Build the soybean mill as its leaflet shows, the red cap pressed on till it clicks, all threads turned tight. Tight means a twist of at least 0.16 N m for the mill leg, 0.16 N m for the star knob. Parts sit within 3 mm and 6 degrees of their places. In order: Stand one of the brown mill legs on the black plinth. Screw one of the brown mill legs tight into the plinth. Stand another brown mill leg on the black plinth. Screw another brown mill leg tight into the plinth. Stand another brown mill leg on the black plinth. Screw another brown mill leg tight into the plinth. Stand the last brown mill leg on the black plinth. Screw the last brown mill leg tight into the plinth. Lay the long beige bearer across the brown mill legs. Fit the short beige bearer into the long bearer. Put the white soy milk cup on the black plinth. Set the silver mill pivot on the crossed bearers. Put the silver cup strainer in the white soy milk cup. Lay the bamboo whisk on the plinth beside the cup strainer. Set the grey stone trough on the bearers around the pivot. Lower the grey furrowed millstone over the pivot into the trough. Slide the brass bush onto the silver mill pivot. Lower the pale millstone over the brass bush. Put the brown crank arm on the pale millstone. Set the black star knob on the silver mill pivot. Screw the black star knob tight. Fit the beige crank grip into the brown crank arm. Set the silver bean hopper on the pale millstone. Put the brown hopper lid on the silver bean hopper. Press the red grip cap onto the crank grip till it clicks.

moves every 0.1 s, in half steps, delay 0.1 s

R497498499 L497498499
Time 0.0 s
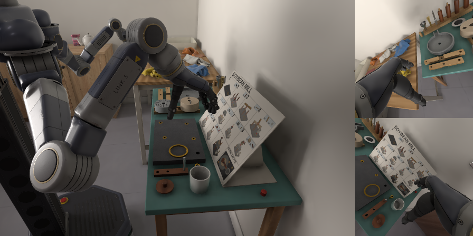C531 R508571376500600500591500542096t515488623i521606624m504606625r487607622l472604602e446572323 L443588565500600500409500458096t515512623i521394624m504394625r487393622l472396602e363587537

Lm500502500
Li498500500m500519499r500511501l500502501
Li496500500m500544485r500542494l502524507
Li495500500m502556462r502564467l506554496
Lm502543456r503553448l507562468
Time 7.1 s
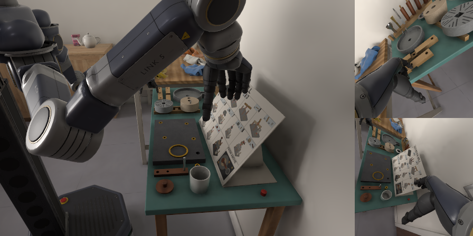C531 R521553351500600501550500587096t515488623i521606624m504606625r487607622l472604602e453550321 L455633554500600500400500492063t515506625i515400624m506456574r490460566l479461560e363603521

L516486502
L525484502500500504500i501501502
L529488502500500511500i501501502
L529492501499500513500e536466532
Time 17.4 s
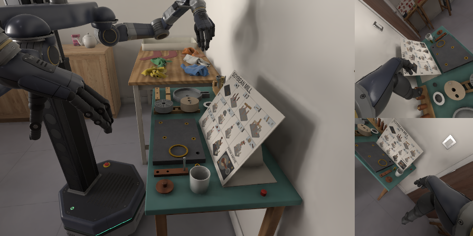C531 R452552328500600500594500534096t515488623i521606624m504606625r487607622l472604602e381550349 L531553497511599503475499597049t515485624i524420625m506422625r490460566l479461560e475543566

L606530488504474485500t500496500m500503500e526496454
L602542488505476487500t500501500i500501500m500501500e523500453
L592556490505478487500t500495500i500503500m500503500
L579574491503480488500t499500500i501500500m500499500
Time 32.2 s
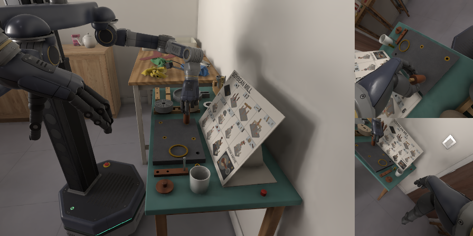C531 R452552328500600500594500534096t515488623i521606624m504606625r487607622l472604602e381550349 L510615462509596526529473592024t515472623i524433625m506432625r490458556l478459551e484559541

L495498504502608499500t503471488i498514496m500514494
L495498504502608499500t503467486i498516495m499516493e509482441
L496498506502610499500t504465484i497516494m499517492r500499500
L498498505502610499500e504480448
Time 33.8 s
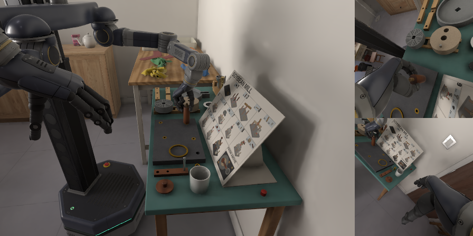C531 R452552328500600500594500534096t515488623i521606624m504606625r487607622l472604602e381550349 L511615462521597485580474446024t516471623i523432625m505432625r490457556l478458551e487552519

L496498502500498496500t500477492i499512497m500511496
L496498502500492496500t500494498i500503499m500503499
L496498502501474497500t500501500i500499500m500499500
L496498500499452498500t500502500i499497500m500497500
L496498500499424498500t500502500e500512520
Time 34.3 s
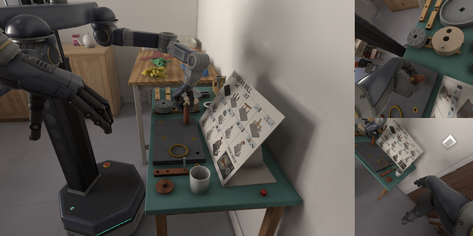C531 R452552328500600500594500534096t515488623i521606624m504606625r487607622l472604602e381550349 L510615462523596486583473450025t516472623i524432625m505432625r490457556l478458551e487553520

L498500501501402497500
L501500502501392497500m500501500e499514538
L501500502500390500500i500503500
L501498502500392500500
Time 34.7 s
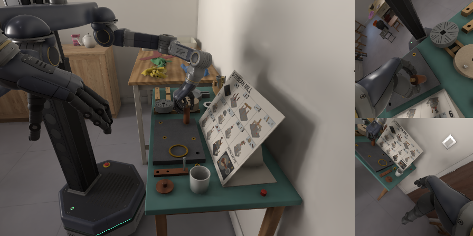C531 R452552328500600500594500534096t515488623i521606624m504606625r487607622l472604602e381550349 L510615461527596505595472517031t515475624i523429625m505429625r490457556l478458551e487556526

L501498502499392498500t501499499m500501500e494512551
L501500502499392498500
L503500501500392500500e490504548
L503498501500392500500t501499500
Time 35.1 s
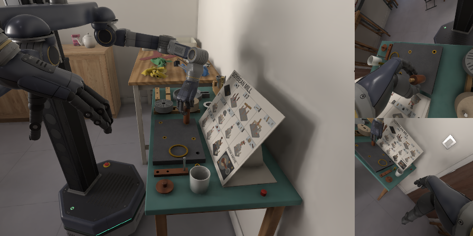C531 R452552328500600500594500534096t515488623i521606624m504606625r487607622l472604602e381550349 L510615462515596524551472581029t516475623i523431625m505431625r490457556l478458551e485559538

L503498501499392498500e493492538
L503500503499394498500t500499500i500502499
L502498504498396501500e498486516
L502498504498396501500
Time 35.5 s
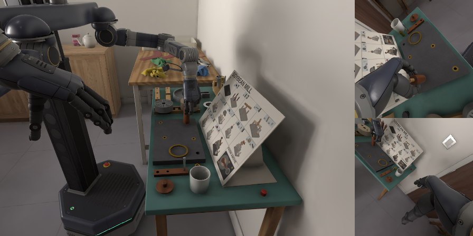C531 R452553328500600500594500534096t515488623i521606624m504606625r487607622l472604602e381550349 L510615462496596528485472595029t516475623i523431625m505431625r490457556l478458551e483558546

L502498504500396500500t500498500
L500500504500396500500t499501501i500498501m501500500r500503510l501502508e507488482
L501500506500394500500t500497501i500500501m501502500r500503509l501502507
L498498505500392500500t500493499i500503500m501504499r500501504l501501503
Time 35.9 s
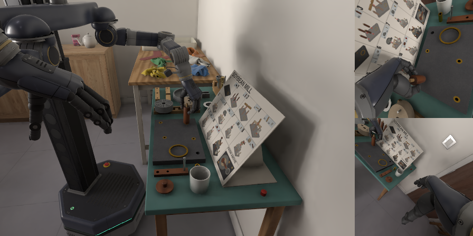C531 R452552328500600500594500534096t515488623i521606624m504606625r487607622l472604602e381550349 L510615462476596514417472549029t516474623i523432624m506431625r490458557l478459552e484555545

L498500505500390500500t500495499i500502499m500503499r500500497l500500498e510504452
L498500505500390500500i500503499m500504499r500500497
L496498506500392500500t501499500i500502500m500503500r500500497l500500498e506510445
L495500504501392502500m500502500r500499498l500499499
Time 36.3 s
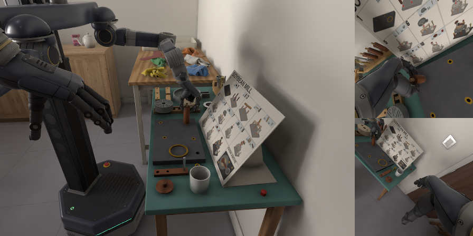C531 R452552328500600500594500534096t515488623i521606624m504606625r487607622l472604602e381550349 L510615462473596494406472481027t515473624i524431625m506431624r490459561l479460555e486556537

L495500502501394502500t501500500i499501500r500499500e502514445
L495500502500430500500i499500500m500501500l501500501
L496500502500474500500t501500500r500500503l501501502
Ll501501503
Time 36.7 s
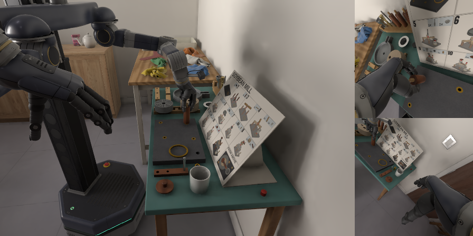C531 R452553328500600500594500534096t515488623i521606624m504606625r487607622l472604602e381550349 L510614462486596477449473419028t515474624i524431625m507431625r490459560l478460554e486559527

Lr500501502
Lt500499500i500501500r500500502
L498498501500502500500t500491498i500505499m499505498r500500501
L498498501500506500500t501480494i499511497m499510496r500500499l500499499
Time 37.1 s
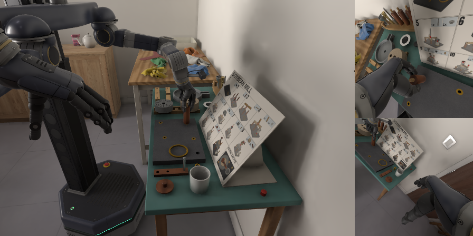C531 R452552328500600500594500534096t515488623i521606624m504606625r487607622l472604602e381550349 L510615462486596477450473418029t516475624i523431625m507431625r490459563l479461557e486559527

L498500501500522500500t502472491i498515496m499515495r500500497l500500498
L500498500498542501500t503472489i498516495m500516494
L500498500498570501500r500500497l500499498e500488530
L499500498498594501500t502471488i498516495m500517493r500500497l501499498
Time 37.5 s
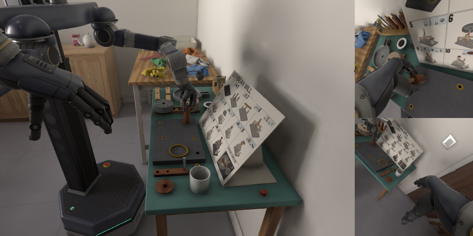C531 R452552328500600500594500534096t515488623i521606624m504606625r487607622l472604602e381550349 L510615462482596480437473427024t516471624i524432625m506432625r490459561l479460555e486558529

L499500498498604501500l501499498e497486547
L499500498498608501500r500499497l500499498
L498500496498608501500t502473490i498515496m500516494l500500498e492492547
L497500497498608501500t502475491i498514496m500515494l500499498
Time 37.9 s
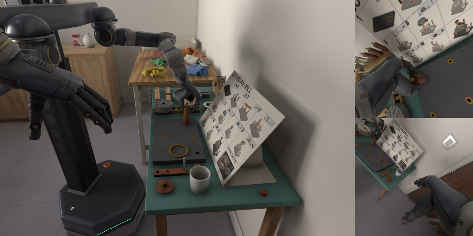C531 R452552328500600500594500534096t515488623i521606624m504606625r487607622l472604602e381550349 L510615462473596498404473491024t516471624i524433625m506432625r490459558l479459553e485555539

L495500498498608501500r499499499
L495500498499608503500t502473490i498514496m500516494l500499499e493502525
L495500498501606502500t503469487i498516495m500518493r499499499
L494500501500604500500t504465484i497519494m500520492r500499499
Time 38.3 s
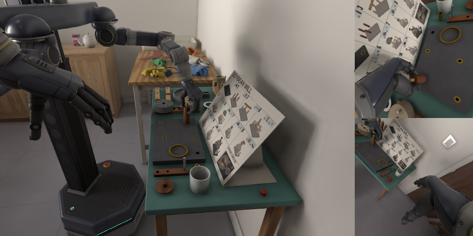C531 R452552328500600500594500534096t515488623i521606624m504606625r487607622l472604602e381550349 L510615462480596519428472564024t515472624i524433625m506432625r490458556l478458551e484555546

L494500501498606501500t503467485i497517494m499518492
L494500501501608502500t504464483i497518493m499520491e503514477
L495500502501608502500t503467485i498517494m499518492
L495500504500608500500t504466485e511500456
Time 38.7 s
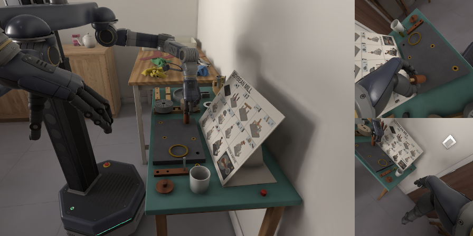C531 R452552328500600500594500534096t515488623i521606624m504606625r487607622l472604602e381550349 L510615462497596527487473595024t515472624i523433625m505433625r490457556l478458551e484558545

L495498504502608499500t502472489i498513496m501515494
L495498504502610499500t503469487i498514495m501516493
L495500504500610500500t503466484i497517494m500518492e509488441
L496500506500608500500t503468487i497515495m500517493
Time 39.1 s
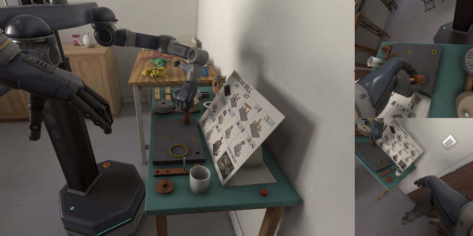C531 R452552328500600500594500534096t515488623i521606624m504606625r487607622l472604602e381550349 L510615462520596519568473568024t515472624i524434625m506432625r490457556l478458551e485559535

L498498505502608499500t503465485i497516495m499518493
L498498505501608497500t504463483i497518494m500519492e504482450
L498500505501608497500
L500500504501608497500m500519491e502478464
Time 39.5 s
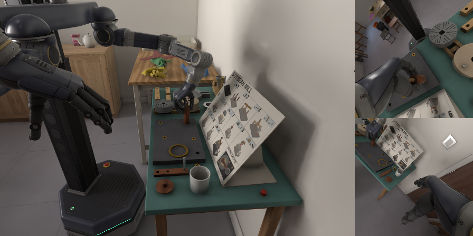C531 R452552328500600500594500534096t515488623i521606624m504606625r487607622l472604602e381550349 L510615462527596498596473496024t516472624i524434625m506433625r490457556l478458551e487555524

L500498504501576497500
L499498503501532497500
hold
hold
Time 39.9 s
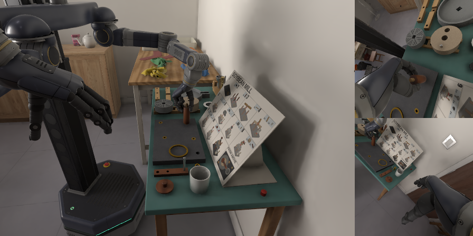C531 R452552328500600500594500534096t515488623i521606624m504606625r487607622l472604602e381550349 L510615462522596484580473446024t517472624i524434625m506433625r490457556l478458551e487552520

L498498501501498497500t501467486i498516494m499517492
L498498501501492497500t500484495i499508498m500508497
L498498501499474498500t500501500i500499500m500499500
L497498499498450496500t501502500i500498500m501498500
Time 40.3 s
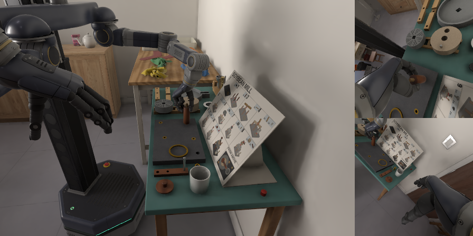C531 R452552328500600500594500534096t515488623i521606624m504606625r487607622l472604602e381550349 L510615462522597486581474448024t516472624i524434625m506433625r490457556l478458551e487552519

L497500499498422496500t501503500i499497500m500497500e500512520
L499500498499402498500i499497500m500497500
L500498500500394500500t501501500m500499500e499512538
L501500502500392500500t500501500i500499500
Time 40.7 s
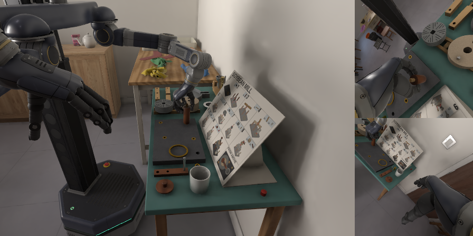C531 R452552328500600500594500534096t515488623i521606624m504606625r487607622l472604602e381550349 L510615461527596499596473498030t517475624i524430625m506430625r490457556l478458551e487555524

L501498502499392498500i500502500
L500498500499392498500t499502500r500501502l500501501e493512553
L502498499500392500500t499501500i500501500r500503503l501503503
L503500501500392500500i500499500r500502506l500501504e490502548
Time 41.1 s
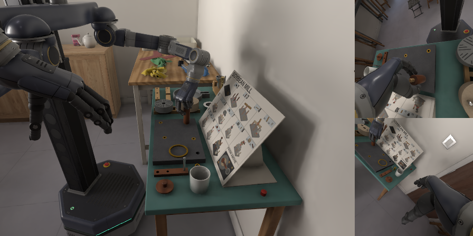C531 R452552328500600500594500534096t515488623i521606624m504606625r487607622l472604602e381550349 L510615462519596520567472569031t517476624i523431625m506430625r490457556l478458551e486558535

L501500502499392498500r500501504l500501503
L502498504499392498500r500500503l500500502e493492538
L501498502498394501500r500500502l500500502
L501498502498396501500r500500502e498484516
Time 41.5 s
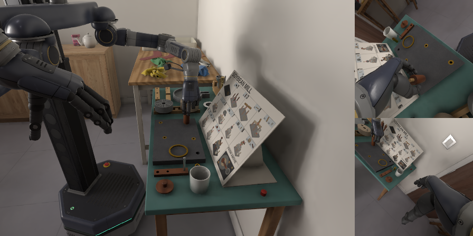C531 R452552328500600500594500534096t515488623i521606624m504606625r487607622l472604602e381550349 L510615462499596528495472596032t516477624i524430625m506430625r490459561l478460555e484558545

L502500504500398500500r500500502
L502498505500396500500r500500502l501500502
L500500504500394500500r500500502e507490482
L500500504500392500500
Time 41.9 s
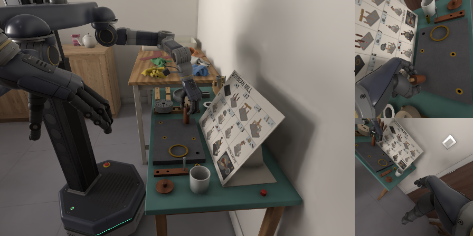C531 R452552328500600500594500534096t515488623i521606624m504606625r487607622l472604602e381550349 L510615462479596519428472564033t516477624i524430625m506430625r490460564l478460557e484555547

L500498504500392500500l500501501e510496463
L500498504500392500500m500499500
L498498505500392500500e508508448
L495500504500392500500m500499500
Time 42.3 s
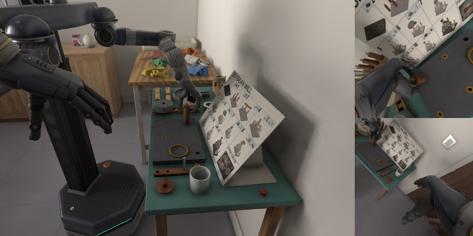C531 R452552328500600500594500534096t515488623i521606624m504606625r487607622l472604602e381550349 L510615462472596497404472491033t516477624i524429625m506430625r490460565l478461559e486554539

L498500505500392500500m500501500e505512446
L495500504500394500500m500501500
L497498503500430500500
L497500503501474502500t499500500r500500501l501500501
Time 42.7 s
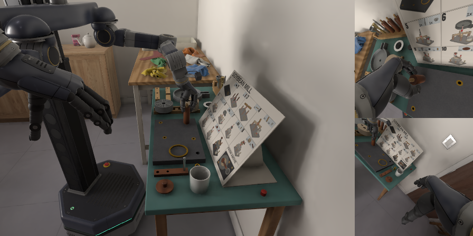C531 R452553328500600500594500534096t515488623i521606624m504606625r487607622l472604602e381550349 L510615462483596478441472424033t516477624i524429625m506429625r490460565l478461559e486557529

hold
L498500501500500500500
hold
Lt500499500i500501500m500502500
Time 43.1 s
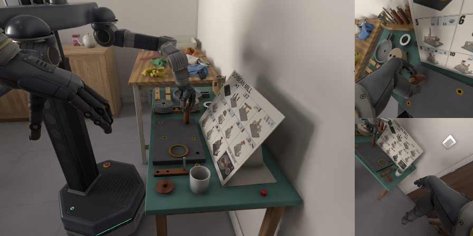C531 R452552328500600500594500534096t515488623i521606624m504606625r487607622l472604602e381550349 L510615462485596476451472418033t515477624i524429625m506429625r490460566l479461559e486558527

L499498503500502500500t500491500i500510500m500510500
L499498503500506500500t500495499i500502500m500503499
L498500501500522500500t501482495i499508498m500508496r500500497l500500498
L499500498500544500500t503469488i498513495m499514493e501488517
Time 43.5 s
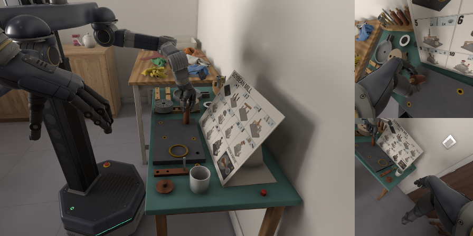C531 R452552328500600500594500534096t515488623i521606624m504606625r487607622l472604602e381550349 L510615462484596477447473420027t515474624i524432626m506432626r490460566l479461559e486558527

L499498498497570499500t504464485i498518494m499518492r500500497l501500497
L501498497497594499500t504466485r500500497l501499497e499486542
L501498497498606501500t504464484i497520493m500522491r500500497
L499498498498608501500r500500497l500500498e495484548
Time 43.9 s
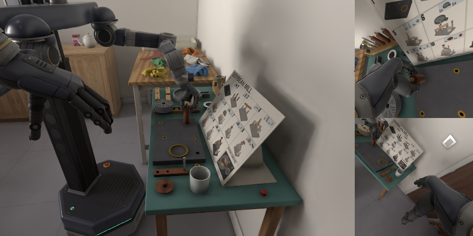C531 R452552328500600500594500534096t515488623i521606624m504606625r487607622l472604602e381550349 L510615462475596490411473463024t515471623i524433625m505431625r490460562l479460556e486556534

L499498498498608501500r500500497l500500498
L497498497500608500500
L495498498498608501500r500499497l500499498e491506530
L495498498499608503500
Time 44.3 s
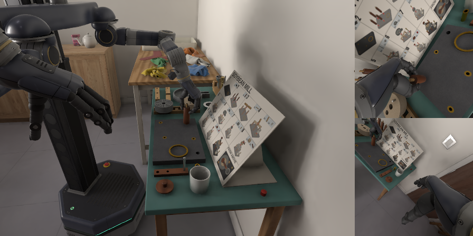C531 R452552328500600500594500534096t515488623i521606624m504606625r487607622l472604602e381550349 L510615462476596512412473540024t515471624i523433625m506432625r490460559l479460554e485554543

L495498498499606503500e496508511
L493498499499604503500t504463483r500499499l500499498
L494498501500602500500
L494498501500604500500e504512479
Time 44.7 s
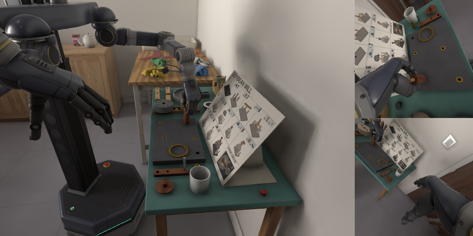C531 R452552328500600500594500534096t515488623i521606624m504606625r487607622l472604602e381550349 L510615462491596526467472590024t515472624i523433625m506432625r490459557l478459552e483556547

L493498503501606502500i498519494r499499499
L493498503501606502500
L493500503501608502500e511498449
L493498505502610499500e512490442
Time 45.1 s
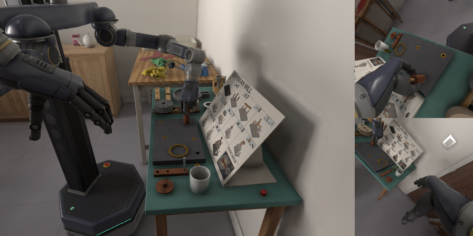C531 R452552328500600500594500534096t515488623i521606624m504606625r487607622l472604602e381550349 L510615462512596524542473587024t515472624i524434625m506432625r490458556l478459551e484559541

L496498506502610499500e509488441
L496500506502608499500
L496498506502608499500
L499498507502608499500e504480448
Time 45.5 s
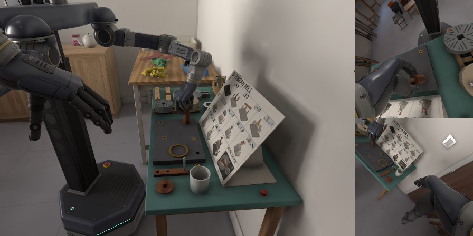C531 R452552328500600500594500534096t515488623i521606624m504606625r487607622l472604602e381550349 L510615462525596510589473537024t515472624i524434625m506433625r490458556l478459551e486557530

L499498507501608497500
L501498506501608497500e502476464
L500498504502580499500
L499498503501536497500
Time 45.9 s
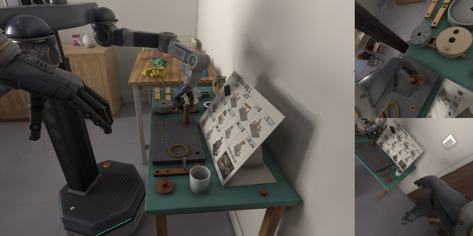C531 R452553328500600500594500534096t515488623i521606624m504606625r487607622l472604602e381550349 L510615462523596486584473453024t515472624i524434625m507432625r490458556l478459551e487553521

hold
hold
Lt503464484i497517494m499519491
L499498503499498498500t501482494i498508497m499510496
L499498503499492498500t500501500i500499500m500499500
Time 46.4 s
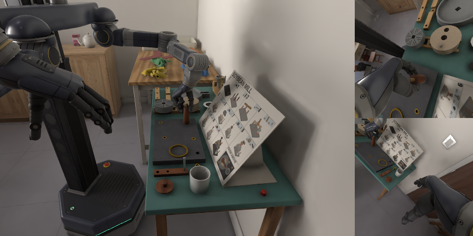C531 R452552328500600500594500534096t515488623i521606624m504606625r487607622l472604602e381550349 L510615462522596485580473446024t516472624i524434625m507432625r490458556l478459551e487552520

L498498501501474497500t500502500i500498500m500498500
L498498501501450497500t500503500i500498500m500497500
L498500501499422498500t500503500i500497500m500496500e499514518
L500500500499402498500m500498500
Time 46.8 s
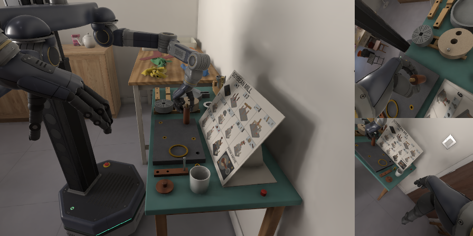C531 R452552328500600500594500534096t515488623i521606624m504606625r487607622l472604602e381550349 L510615462526596492591473470030t515475624i524431625m506430625r490458556l478459551e487553521

L500500500500394500500e497516538
L500500500500392500500t500501500i500501500r500502502l500501501
L500498500499392498500i500501500r500502506l500502505e496512550
L502498499499392498500r500500505l500501504
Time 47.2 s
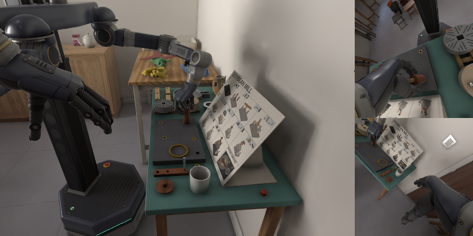C531 R452552328500600500594500534096t515488623i521606624m504606625r487607622l472604602e381550349 L510615462524596514585472545033t515477624i524429625m506429625r490459557l478459551e486557529

L501498502500392500500i499500500m500501500r500500504l501502504e492506552
L501498502498392501500r500500502l501501504
L503498501499392498500r500500502l501501504e491496545
L503500501499392498500r500500502l500499503
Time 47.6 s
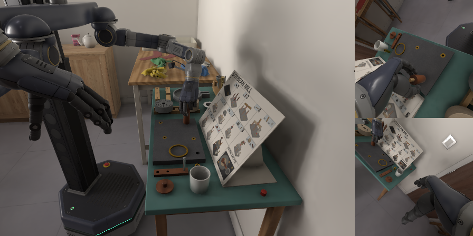C531 R452552328500600500594500534096t515488623i521606624m504606625r487607622l472604602e381550349 L510615462509596526534472590033t515477624i524430625m506429625r490459562l478461556e485558540

L501500502500394500500r500500502l500500502e496484526
L501498502498396501500r500500502
L502498504498398501500
L500500504500398500500r500501501e504484494
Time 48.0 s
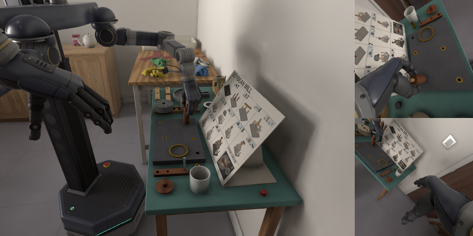C531 R452552328500600500594500534096t515488623i521606624m504606625r487607622l472604602e381550349 L510615462485596524450472582033t515477624i523430625m506429625r490459565l478461560e484555547

L500498504500394500500
L500498504500392500500e510490467
L500500504500392500500
L500500504500392500500e509502457
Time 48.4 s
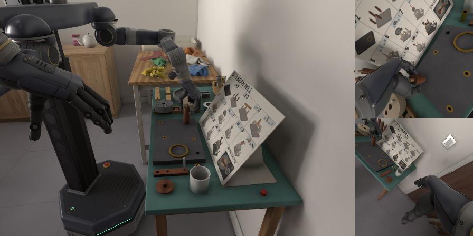C531 R452552328500600500594500534096t515488623i521606624m504606625r487607622l472604602e381550349 L510615462473596509409472531033t515477624i523430625m506429626r490460566l478461560e485553544

L498500505500392500500
L498498505502392499500e506512445
L495498504500392500500e505512446
L495500504500394500500
